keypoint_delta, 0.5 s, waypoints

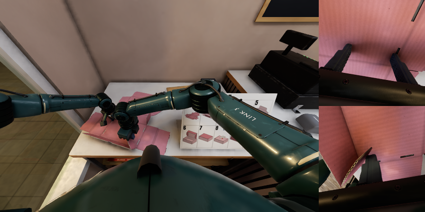R -145 528 271, -1 100 0, 29 1 96, 0. L -260 559 395, 5 99 13, -94 0 33, 80. Base. Head -4 47. Camera 575, 0 73 69, 100 0 0

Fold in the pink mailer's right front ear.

R533433508489500462512501539 L489475507492502494503501497 B500500500
